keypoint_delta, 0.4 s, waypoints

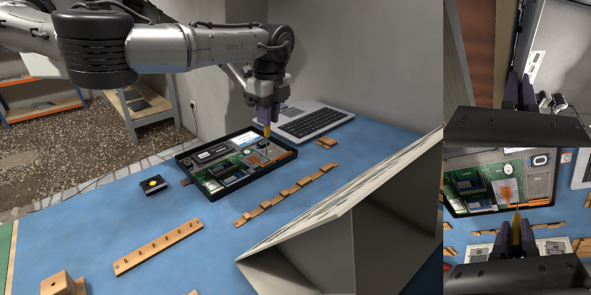R 98 261 534, 0 100 0, 81 0 59, 16. L 219 394 877, 55 0 -83, 0 -100 0, 5. Base. Camera 406, -4 54 84, 100 7 0

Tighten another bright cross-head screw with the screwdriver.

R499503498528500501473500499 L500500500500503500500494500 B500500500
